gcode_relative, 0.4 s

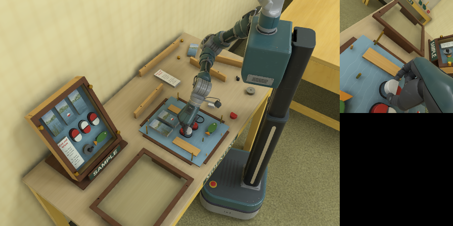R 295 180 51, 2 0 -100, 39 92 1, 18, tips 16 24 124, 16 70 125, 6 45 63, -10 43 56, -22 42 51. Base. Camera 133 1117 1326, 17 -61 -77, -97 -26 0

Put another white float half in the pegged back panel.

G91 G1 X-0.3 Y0.3 Z-16.7 A0.0 B0.0 C0.0 S2.8
